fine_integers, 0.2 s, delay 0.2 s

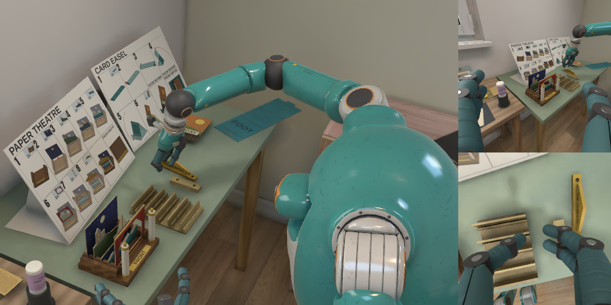R 537 -282 875, 21 -16 -96, -30 -95 9, 22, tips 0 -20 145, 12 19 147, -12 19 147. L 380 292 1051, 62 -78 -8, -78 -62 -4, 126, tips 0 75 145, 12 -74 147, -12 -74 147. Base. Camera 147 896 1790, 14 -81 -57, -97 -23 9
53741,-28208,87503,29552,-4452,3564,2175,0,-2009,14531,1151,1880,14671,-1152,1871,14672,37987,29213,105060,17603,-8902,16543,12610,0,7515,14544,1152,-7409,14653,-1151,-7409,14653,0,0,0

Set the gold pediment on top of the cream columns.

54699,-37401,84763,29234,-4612,4874,2206,0,-2040,14540,1152,1877,14677,-1151,1943,14707,37971,29186,105078,17605,-8905,16542,12610,0,7516,14544,1152,-7410,14652,-1151,-7410,14652,-6,-5,-4
